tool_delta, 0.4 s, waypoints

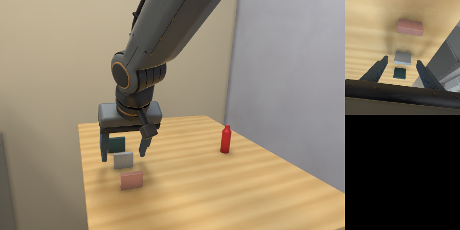R -112 276 584, -20 84 50, -93 0 -37, 86. Camera 319, 1 28 96, 100 -5 0

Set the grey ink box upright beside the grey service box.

R461503425500501500500
